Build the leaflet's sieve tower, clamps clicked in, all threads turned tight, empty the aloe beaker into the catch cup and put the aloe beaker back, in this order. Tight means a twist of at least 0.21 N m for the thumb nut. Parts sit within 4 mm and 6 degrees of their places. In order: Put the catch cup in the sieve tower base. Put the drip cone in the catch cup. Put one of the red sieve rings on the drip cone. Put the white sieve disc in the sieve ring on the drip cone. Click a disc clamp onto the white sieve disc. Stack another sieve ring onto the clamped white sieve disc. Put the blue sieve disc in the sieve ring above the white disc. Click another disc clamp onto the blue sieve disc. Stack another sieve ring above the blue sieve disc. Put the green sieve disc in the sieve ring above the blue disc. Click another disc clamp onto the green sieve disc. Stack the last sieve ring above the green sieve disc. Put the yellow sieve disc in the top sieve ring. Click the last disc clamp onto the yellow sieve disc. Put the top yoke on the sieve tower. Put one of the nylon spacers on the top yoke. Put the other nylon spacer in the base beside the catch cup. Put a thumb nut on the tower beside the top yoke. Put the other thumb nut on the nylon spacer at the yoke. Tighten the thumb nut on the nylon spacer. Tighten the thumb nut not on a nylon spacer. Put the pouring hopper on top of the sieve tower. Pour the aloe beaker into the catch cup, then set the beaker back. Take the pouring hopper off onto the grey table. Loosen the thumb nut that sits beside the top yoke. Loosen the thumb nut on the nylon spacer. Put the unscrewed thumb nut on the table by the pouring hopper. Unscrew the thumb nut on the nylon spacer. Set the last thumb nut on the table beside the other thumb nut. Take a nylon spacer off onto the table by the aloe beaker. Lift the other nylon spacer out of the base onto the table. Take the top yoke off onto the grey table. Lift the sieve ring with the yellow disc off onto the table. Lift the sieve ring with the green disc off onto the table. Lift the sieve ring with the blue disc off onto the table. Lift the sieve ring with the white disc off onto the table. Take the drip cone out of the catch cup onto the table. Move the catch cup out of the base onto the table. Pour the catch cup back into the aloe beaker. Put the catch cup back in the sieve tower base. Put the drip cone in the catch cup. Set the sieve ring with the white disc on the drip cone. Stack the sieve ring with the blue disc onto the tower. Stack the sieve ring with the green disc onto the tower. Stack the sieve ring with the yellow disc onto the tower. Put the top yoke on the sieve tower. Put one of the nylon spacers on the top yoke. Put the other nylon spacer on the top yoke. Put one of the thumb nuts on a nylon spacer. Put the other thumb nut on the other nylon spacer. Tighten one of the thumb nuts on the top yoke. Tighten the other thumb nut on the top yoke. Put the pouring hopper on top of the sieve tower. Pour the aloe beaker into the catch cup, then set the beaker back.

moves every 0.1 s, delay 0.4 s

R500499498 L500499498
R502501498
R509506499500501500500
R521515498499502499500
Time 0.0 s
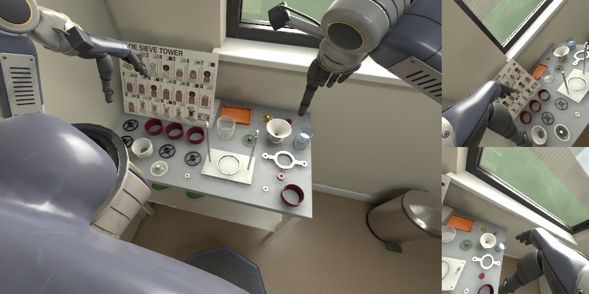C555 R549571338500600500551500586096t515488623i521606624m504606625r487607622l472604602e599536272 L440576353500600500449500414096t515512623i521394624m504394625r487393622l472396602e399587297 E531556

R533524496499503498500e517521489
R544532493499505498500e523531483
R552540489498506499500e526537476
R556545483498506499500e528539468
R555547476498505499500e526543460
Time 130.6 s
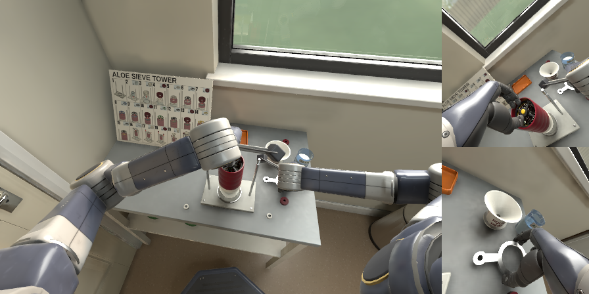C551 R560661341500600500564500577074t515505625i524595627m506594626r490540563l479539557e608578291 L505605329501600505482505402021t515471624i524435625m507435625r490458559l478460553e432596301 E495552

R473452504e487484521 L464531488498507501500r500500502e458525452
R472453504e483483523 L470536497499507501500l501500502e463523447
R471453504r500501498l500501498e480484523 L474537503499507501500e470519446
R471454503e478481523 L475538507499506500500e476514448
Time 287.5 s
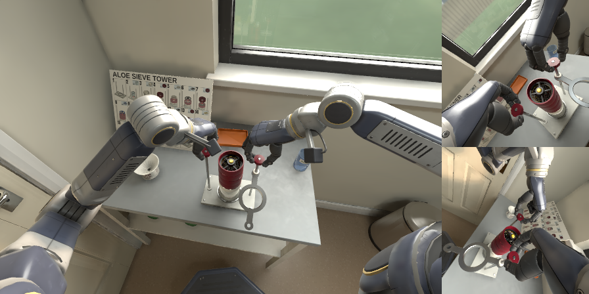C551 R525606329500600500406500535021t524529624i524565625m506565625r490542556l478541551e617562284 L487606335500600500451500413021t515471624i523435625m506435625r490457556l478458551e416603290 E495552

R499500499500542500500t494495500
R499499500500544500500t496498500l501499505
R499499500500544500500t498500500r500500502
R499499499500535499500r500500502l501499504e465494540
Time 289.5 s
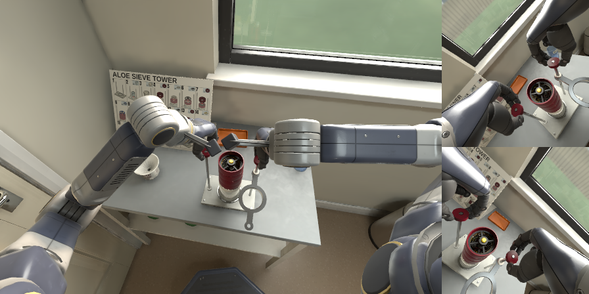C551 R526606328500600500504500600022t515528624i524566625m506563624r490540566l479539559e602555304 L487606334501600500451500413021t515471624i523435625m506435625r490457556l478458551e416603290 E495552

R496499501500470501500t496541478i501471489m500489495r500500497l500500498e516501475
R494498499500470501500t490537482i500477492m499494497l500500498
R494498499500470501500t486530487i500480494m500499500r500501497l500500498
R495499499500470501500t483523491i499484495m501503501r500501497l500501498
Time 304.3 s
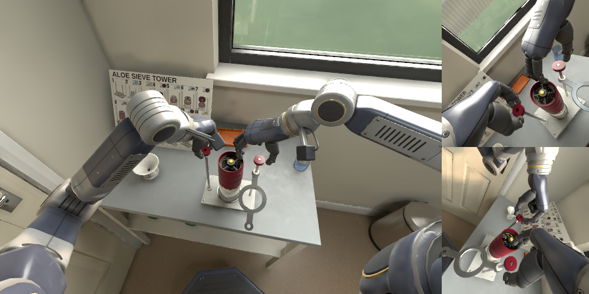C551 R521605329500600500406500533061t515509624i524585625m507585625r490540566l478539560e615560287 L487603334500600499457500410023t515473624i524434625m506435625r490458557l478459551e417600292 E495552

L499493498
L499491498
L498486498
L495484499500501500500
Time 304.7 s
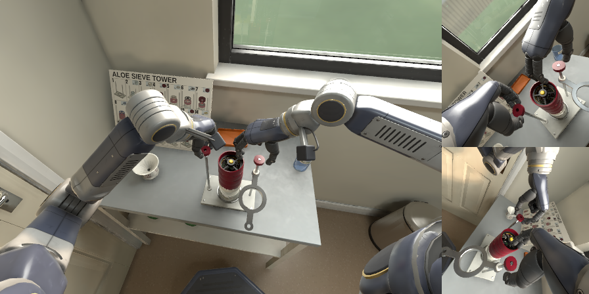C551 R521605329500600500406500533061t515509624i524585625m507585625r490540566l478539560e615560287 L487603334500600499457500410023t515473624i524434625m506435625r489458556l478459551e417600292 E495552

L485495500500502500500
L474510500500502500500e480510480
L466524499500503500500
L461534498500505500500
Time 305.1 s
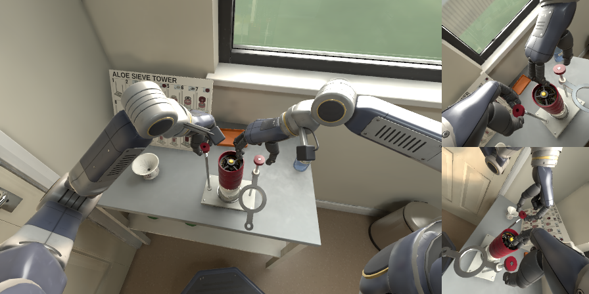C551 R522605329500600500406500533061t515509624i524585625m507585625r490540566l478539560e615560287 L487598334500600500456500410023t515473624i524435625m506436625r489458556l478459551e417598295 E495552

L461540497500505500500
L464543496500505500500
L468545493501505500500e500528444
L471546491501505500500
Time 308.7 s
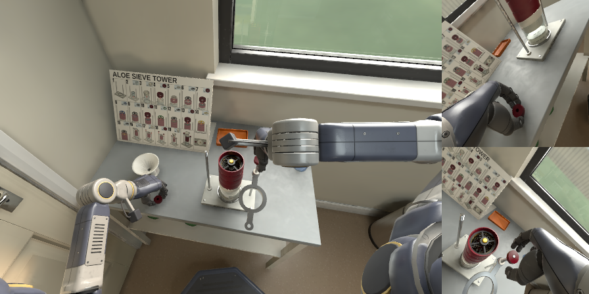C551 R525606328500600500507500600040t515520624i524574626m506575625r490540566l479540559e601553305 L441663324500600500436500423023t515473624i524435626m506436625r490457556l478459551e431628232 E495552

R500500499t500506499i500496499m500497499
Rt502524494i499488497m500489496r500500498l501501498
Rt500504500i500498500m500495500r500500501l501500500
R500500499t500496501i500501500m500497501r500500501
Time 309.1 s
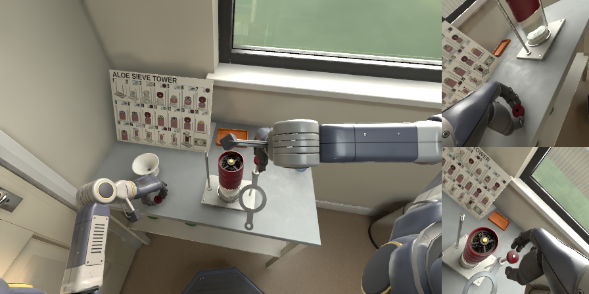C551 R525606328500600500507500600038t515520624i524573626m506574625r490540566l478539559e602553305 L441663324500600500436500423023t514473624i524435626m506436625r490457556l478459551e431628232 E495552

Rt501513496i499492498m500495499r501500500l501500500
R500500499500493500500t504534485i497482494m499486493r500500497l500500498
R500500499500481500500t507547473i497475490m499478488
R500499499500473500500t507545475i497475490r500500497l501500497
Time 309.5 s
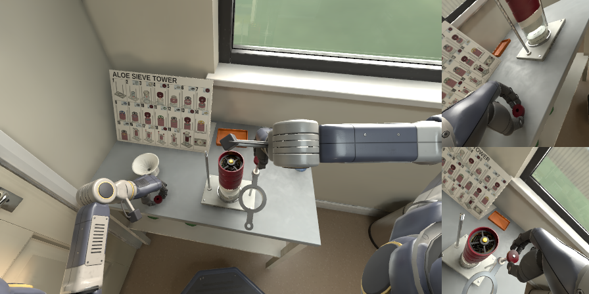C551 R525606328500600500507500600024t515528624i524568626m506567625r490540565l479539559e602553305 L441663324500600500436500423023t514473624i524435626m506436625r490457556l478459551e431628232 E495552

R499499499500471500500t506545474i496473489m499479490r500500497e525500469
R498499500500471500500t503544475m499479490l501501497
R498499500501471500500m500481491r500500497
R499499500501471500500t499543476i501471489r500500497l500500498
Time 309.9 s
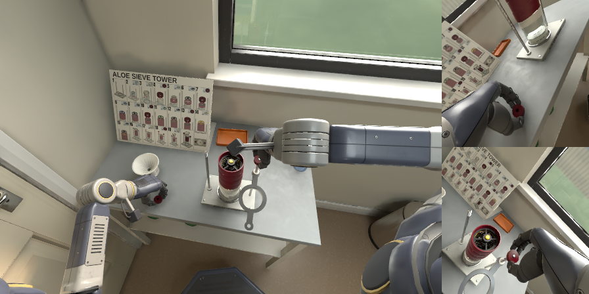C551 R525606328501600500489500599020t517531623i525567625m506565624r490540563l479539557e606554301 L441663324500600500436500423023t514473624i524435626m506436625r490457556l478459551e431628232 E495552

R498499499500470501500t494539480i503474491m500486494l500500498
R496499498500470501500t491541477i502472489r500501497l500500498 Lm500504499
R495498497500470500500t486538480i500474490m500490495l500501498
R495499497500470500500t484534483i498479493m501492496
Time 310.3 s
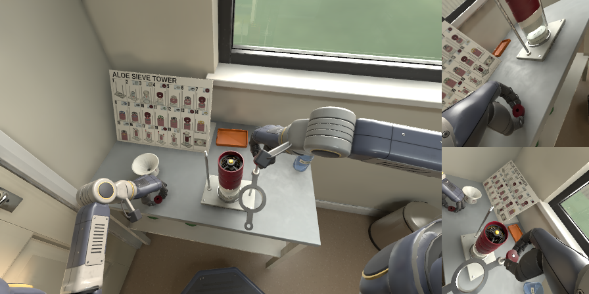C551 R525606328501600500448500586018t525531623i518568625m505561623r490540560l479540554e615554288 L441663324500600500436500423023t514473624i524435626m506436625r490457556l478459551e431628232 E495552

R496499498500470500500t486530486i498481494m501491496r499501499l500501499e497513505
R498499500501478500500t495528488i497484495e496509506
R499499501501490500500t502525491i498488496r499501499l500501499
Rt504523492i498490497m500487495r500502499
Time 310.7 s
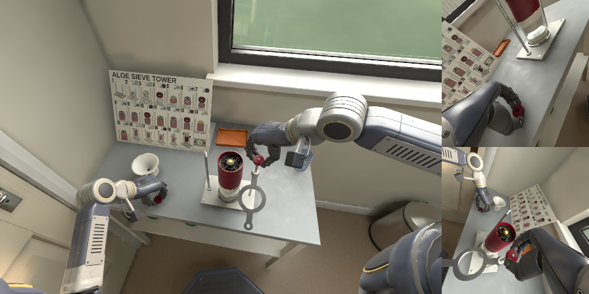C551 R525606328501600500417501556019t520531623i524567625m505563624r491541557l479540552e618557282 L441663324500600500436500423023t514473624i524435626m506435625r490457556l478459551e430628232 E495552

Rt505522492i498491497m500488495
Rt505524492
R499500501500495500500t506527490i497489496m499487495
R499500501500489500500t507532487i497486495m499485494
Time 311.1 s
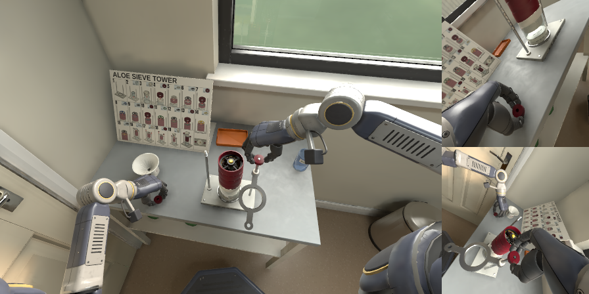C551 R525606328500600501406500533020t508530623i525564625m506566625r490542556l478541551e617560284 L441663324500600500436500423023t514473624i524435626m506435625r490457556l478459551e431628232 E495552

R499499501499484499500t507534485i497485494m499484493
R499499500500483499500t506536484i497484494m499484493
R498499500500487500500i496483494e496501508
hold
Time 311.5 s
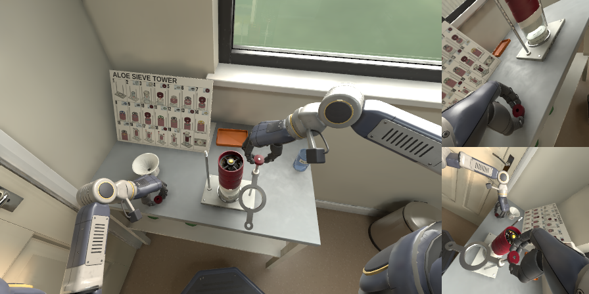C551 R525606328499600501405499530021t510529623i525564625m507566624r490543556l478542550e617561284 L441663324500600500436500423023t514473624i524435626m506436625r490457556l478459551e431628232 E495552

Rt506535484
Rt506534485i496484494m500485494
hold
Rt505533486i497484494m500486494
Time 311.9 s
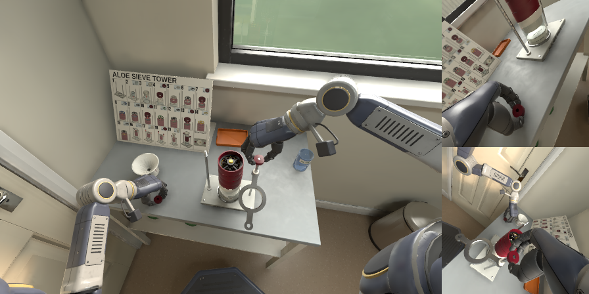C551 R525606328499600500400499508020t512530624i525564625m505565624r490543556l478542550e615563287 L441663324500600500436500423023t514473624i524435626m506436625r490457556l478459551e430628232 E495552

R498500500500500499500t505532486m500487494
hold
Rt504530488i497485495m500488495 Lt502489497i500506498m499504499
R499499499t502515496i498493498m500494498 Lt501495499i500503499m500502499
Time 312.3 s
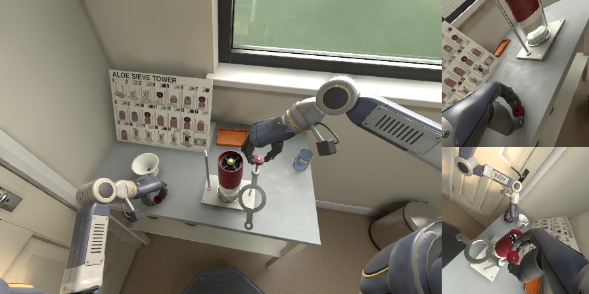C551 R525606328499600500400499507020t513529624i524565625m505565624r490543556l478542550e615563287 L441663324500600500436500423023t514473624i524435626m506436625r490457556l478459551e430628232 E495552

Rt499500500i500501500m500500501 L499500499t500501500i500499500m501500500
Rt500498500i500502500m500501500 Lt500502500i499498500m501498500
R499498499t500498500i500503500m500503500 L499499499t500503500i499497500m500497500
R499497499t500497500i500503500m500504500 L499497499t500503500i500496500m500496500
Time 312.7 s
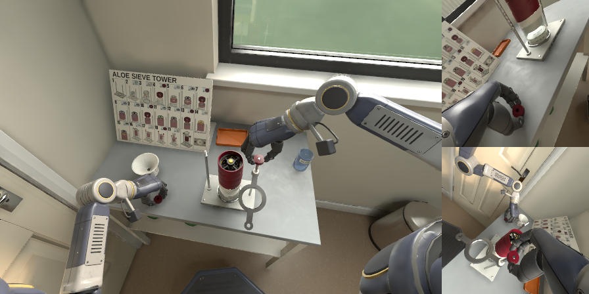C551 R525606328500600501400500507020t513529624i525565625m505565624r490543556l478542550e615563287 L441663324500600500436500423023t515473624i524435626m506436625r490457556l478459551e430628232 E495552

R499495499t500491500i500508500m500509500r500498502l500499502 L500495499t500508500i500490500m500491500r500501502l500501501
R500487498500501500500t501489500i499508500r500499504l500498505 L500487499500501500500t500506500m500491500r500503504l501503503
R501474498500504500500t501493500m501506500r500498507l500499504 L501475499500502500500r501503505l501502505
R509466499500508499500t501498500l500500504 L508464498500505500500r500501506l500500504
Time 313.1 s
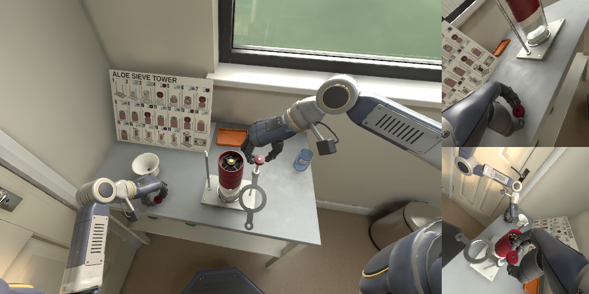C551 R525605328500600501400500507026t514526624i525568625m505567625r490543556l478542550e615562287 L441663324500600500436500423028t514476624i524433626m507433625r490457556l478459551e431628232 E495552

R521464500500513500500r500500504l501499504e511480482 L518457496500508500500r500500504l500500503
R534472501500517500500r500500502l501499504e515484468 L527456495500510500500r500499503e482495511
R544486501499518500500r500500502e516494460 L533457495500511500500i500501500r500500502l501500502e470487528
R548503500499518500500l500500502e514505456 L536460495500511500500r500500502e464484536
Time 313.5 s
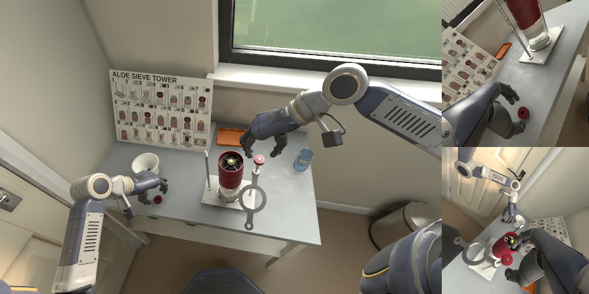C551 R525597328500600501401500512044t514516624i524576625m506575625r490541561l478540555e615560287 L442655324500600499435500424044t514482624i524423626m507424625r490460561l479461555e427627233 E495552

R546519500500519500500r500499502e511513454 L537462495500511500500l501500502e473483540
R544527499500519500500e508516454 L537463495500511499500r500500501e483482543
R543530498500519500500e504517456 L538464494500511499500
R543529499500518499500e501515461 L539464494500511499500
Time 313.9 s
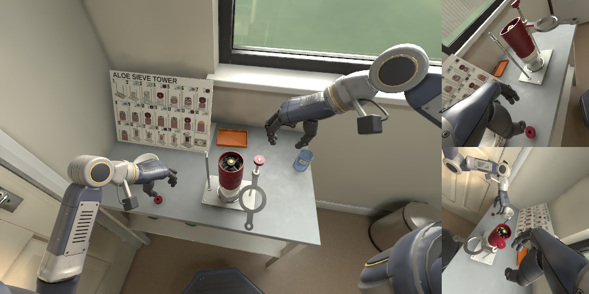C551 R541588330500600500407500536044t515517624i524576625m506576625r490541564l479539559e621554275 L454636323499600500424499435044t514483624i524423626m507424625r490460565l479461558e415623242 E495552

R541526500500518499500e498511468 L540464495500511500500
R534521501500515499500e498509474 L540465497500511500500
R523514500500510500500e498507483 L540466498500511499500
R512507500500505500500 L541468500500511499500
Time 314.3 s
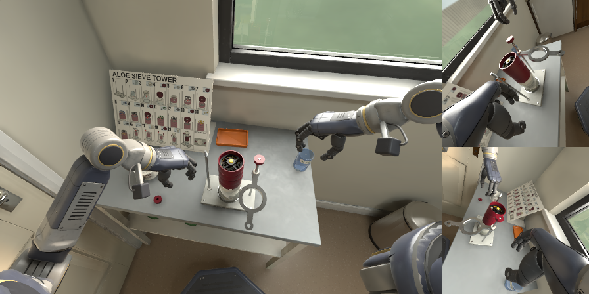C551 R561600329500600500421500561044t515517624i524576625m506576625r490540566l478539560e625560254 L471620321500600500414500449044t514483624i524424626m507424625r490460566l479461559e405615261 E495552

R504502499 L543471503500511499500
L546478507500511499500
L548487510500510499500
R499499499 L548496511500510500500
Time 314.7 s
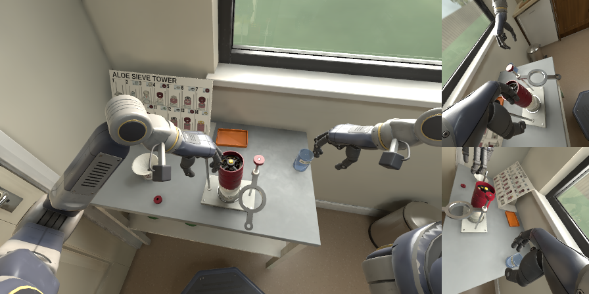C551 R574608330500600500434500575044t515517624i524576625m506576625r490540566l478539560e624565242 L488605320499600500407499464044t514483624i524424626m507424625r490460566l479461559e408603284 E495552

L546504511501510499500
L537507508501508499500e526491511
L524506505501505499500
L511504503501503499500
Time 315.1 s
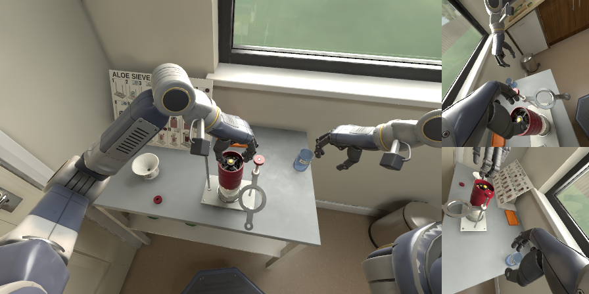C551 R574609330500600500434500576044t515517624i524576625m506576625r490540566l478539560e624566241 L509597324499600499402499479044t514483624i524424626m507424625r490460566l479461559e422591301 E495552

L503502501
L499500499500500500500
hold
hold
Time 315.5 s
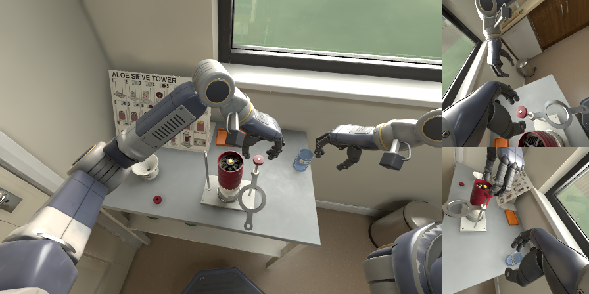C551 R574609330500600500434500575044t515517624i524576625m506576625r490540566l478539560e623565241 L524599327500600500400500490044t514483624i524424626m507424625r490460566l479461559e433586307 E495552

L499501499
L499506499
L499512499
L499514498
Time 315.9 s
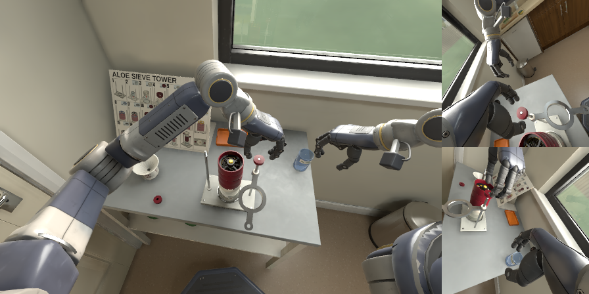C551 R574609330500600500434500575044t515517624i524576625m506576625r490540566l478539560e624565242 L524599328500600499400500491044t514483624i524424626m507424625r490460566l479461559e435586307 E495552

L499512498
L499507499
hold
hold
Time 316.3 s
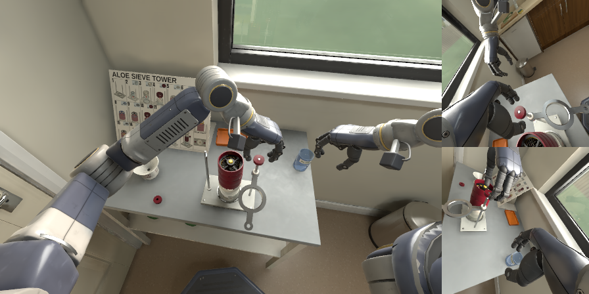C551 R574609330500600500434500575044t515517624i524576625m506576625r490540566l478539560e624565242 L524603328500600499400500490044t514483624i524424626m507424625r490460566l479461559e434588306 E495552

hold
Lt501492500i500509500m500509500
Lt501498500i500502500m500501500
Lt501493499i500504499m500503499r500500499l500500499
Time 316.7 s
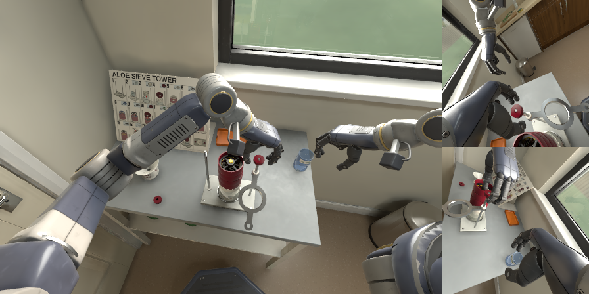C551 R574609330500600500434500575044t515517624i524576625m506576625r490540566l478539560e624565242 L524606328500600500400500490044t514483624i524424626m507424625r490460566l479461559e434590305 E495552

Lt500496500i500506500m500505500r500501500l500500501
Li500506500m500505500r500500501
Lt500497500m500504500r500500501l500500501
Lt500496500i500502500m500504500
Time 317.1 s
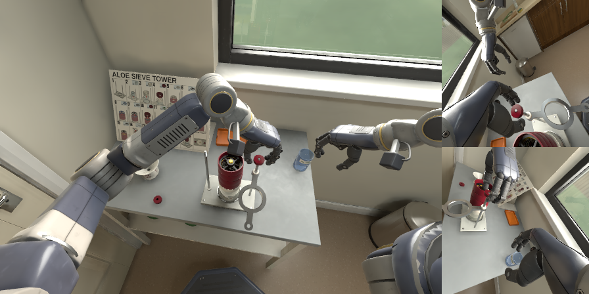C551 R574609330500600500434500575044t515517624i524576625m506576625r490540566l478539560e624565242 L524606328500600500400500490036t515479624i524429626m507428625r490460566l479461559e434590305 E495552

Lt500499500i500502500m500501500
Lt500495499i500504499m500503499r500500498l500500498
Lt501490497i499506498m499504498r500500497l501500497
hold
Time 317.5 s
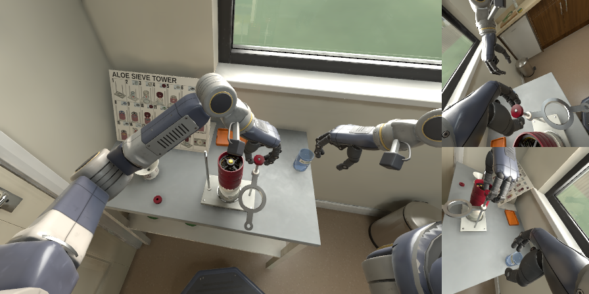C551 R574609330500600500434500575044t515517624i524576625m506576625r490540566l478539560e624565242 L524606328500600500400500490027t515475624i524434626m507432625r490460566l479461560e434590305 E495552

Lt500493498i499504499m500504499r500500497l501499497
Lt500493499r500500497
Ll500500498
Lr500500497l500500498
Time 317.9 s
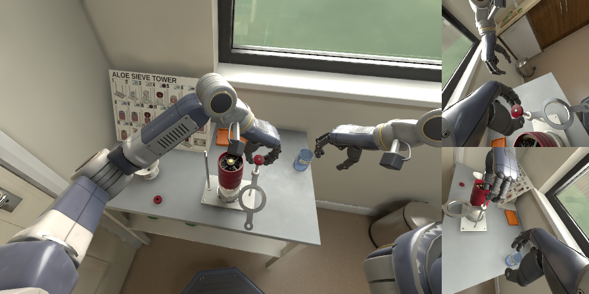C551 R574609330500600500434500575044t515517624i524576625m506576625r490540566l478539560e624565242 L524606328500600500400500490023t515473624i524436625m506434625r490460564l479461558e434590305 E495552

hold
Lr500500497l500499498
hold
hold
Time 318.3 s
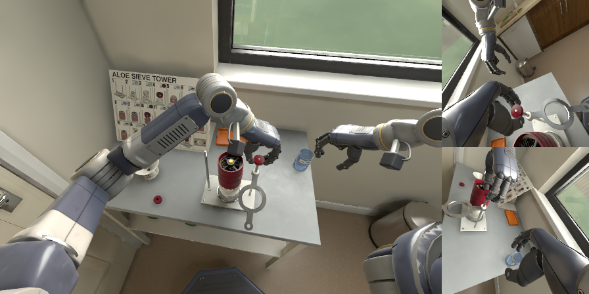C551 R574609330500600500434500575044t515517624i524576625m506576625r490540566l478539560e624565242 L524606328500600500400500490023t515473624i524436625m506434625r490460561l479460555e434590305 E495552

L498500499t502484496i499508498m499507498r499498499l500499499
Lt503471490i498514496m499513495
Lt504464484i497519493m499517492
Lt504466485i497518493r500499499l500500499
